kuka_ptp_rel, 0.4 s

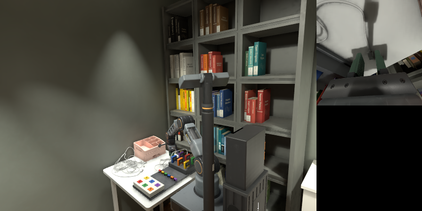R joints 23 45 83 0 52 -79, 553 -207 42, 0 0 -100, 83 -55 0, 30. Torso joints 401. Base. Camera -495 832 762, 74 -65 -18, -67 -74 -6

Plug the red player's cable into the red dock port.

PTP_REL {A1 0.20, A2 1.28, A3 -0.43, A4 0.11, A5 -0.78, A6 0.84}
